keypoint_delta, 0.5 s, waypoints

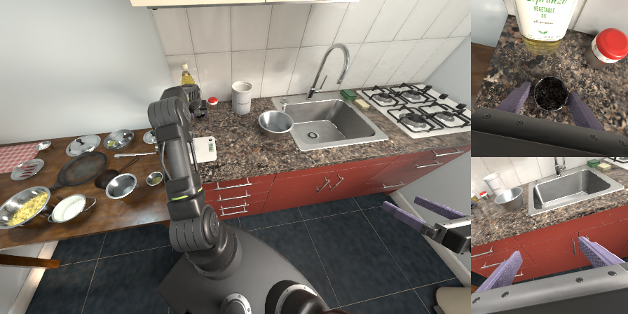R 517 468 182, -17 55 82, 98 6 16, 110. L -222 611 799, -8 87 48, 99 0 16, 74. Camera 632, 0 79 61, 100 0 0

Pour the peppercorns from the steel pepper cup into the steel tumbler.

R500500500500500500500500500 L500500500475500496525500504
